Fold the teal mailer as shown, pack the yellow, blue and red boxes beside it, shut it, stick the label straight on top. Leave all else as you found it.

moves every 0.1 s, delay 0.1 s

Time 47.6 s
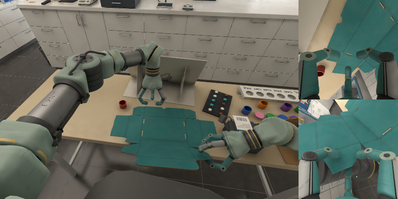C546 R547630306418557498556581516043t500470633i525515632m475514632e635575253 L503631370500597476582487445044t500530633i527485633m474485632e453563335

hold
R499498499i501500500
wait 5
R496498499t500507500i493496500m504498500
R493498499t500510500i491495500
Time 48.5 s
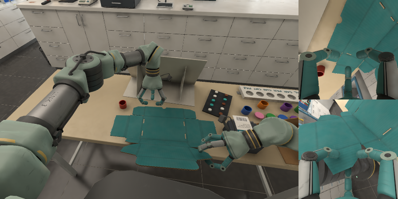C546 R547630306418557499556581516042t500471633i525515632m475514632e635575253 L503631370500597476582487445044t500530633i527485633m474485632e452563335

R490499499t500505500i496497500m504498500
R490499499t500503500i496497500m504498500
R490499498t500502500m504498500
R491500497501500500500m504498500
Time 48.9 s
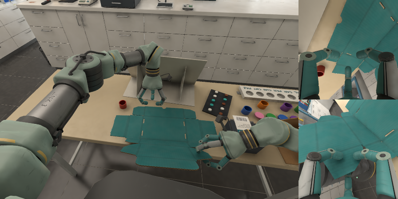C546 R544630306418557498556581516028t500478633i518510633m480512632e634576254 L503631370500597476582487445044t500530633i527485633m474485632e452563335

R493503494505500500500t500500499i497499499m503498499
R495506491509500499500t500505497i491495495m508495496
R498508489512500499500t500501499i497499499m502499499e504502489
R498509489513500499500t500504498i495497497m505497497
